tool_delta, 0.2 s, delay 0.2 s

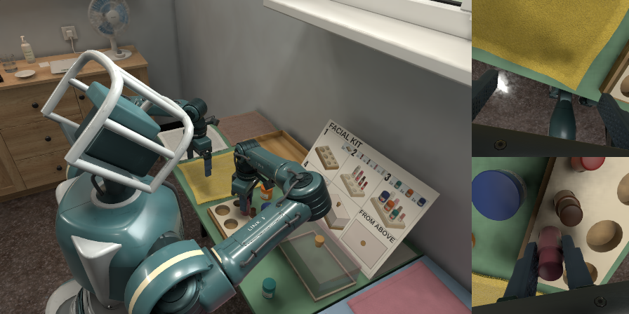R 38 754 780, 0 100 0, -50 0 -87, 26. L -122 697 919, 0 100 0, 58 0 -82, 110. Base. Camera 823, 0 59 81, 100 -1 0

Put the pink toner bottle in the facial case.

R500500504500500500497 L500500500 B500500500
